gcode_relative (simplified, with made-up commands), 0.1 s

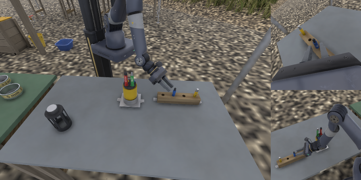R 602 -149 92, 85 2 -53, 2 -100 0, 28. Base. Camera 767 -693 582, -44 58 -69, 80 59 -1

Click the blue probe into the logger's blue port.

G91 G1 X8.4 Y0.3 Z-4.5 A0.0 B0.0 C0.0 S28.5
